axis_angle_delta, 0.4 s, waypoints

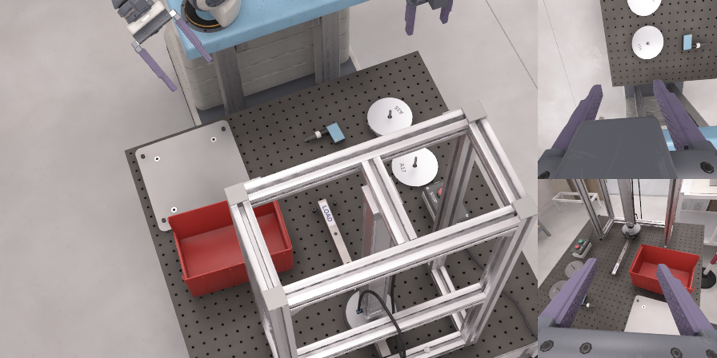R 521 -284 409, 79 35 -50, 28 -94 -22, 76. L 540 207 330, 1 -1 -100, 1 -100 1, 65. Camera 1495 -350 1850, -44 8 -90, 33 94 -7

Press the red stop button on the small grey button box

right position: 5.4 2.8 -4.7; rotation: 0.20 0.52 0.83 15.6; gripper: 7.0
left position: 7.1 -1.4 -5.8; rotation: -0.46 -0.23 0.86 13.2; gripper: 4.3
